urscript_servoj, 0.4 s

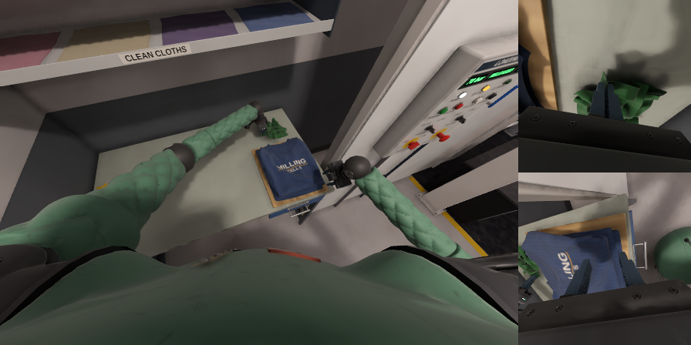R joints -9 47 -15 129 36 -80 -72, 538 -331 946, 32 12 -94, -89 -31 -34, 46. L joints 51 9 -62 54 53 -68 -34, 940 -31 844, 13 -21 -97, 94 34 5, 3. Torso joints 920. Base. Head 0 58. Camera 132 -5 1664, 52 0 -85, 0 -100 0
servoj([-0.1497, 0.8163, -0.2587, 2.2457, 0.6204, -1.3974, -1.2653]) # right
rq_move(149) # right
servoj([0.8972, 0.1637, -1.0867, 0.9455, 0.9318, -1.1896, -0.5912]) # left
rq_move(249) # left
set_torso([0.920])
set_base([0.000, 0.000, 0.0000])
set_head([-0.0017, 1.0127])

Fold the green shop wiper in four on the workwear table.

servoj([-0.1436, 0.8119, -0.2658, 2.2492, 0.6125, -1.4067, -1.2608]) # right
servoj([0.8956, 0.1687, -1.0840, 0.9487, 0.9351, -1.1879, -0.5952]) # left
rq_move(255) # left
set_base([-0.002, 0.014, 0.0345])
set_head([-0.0027, 1.0104])
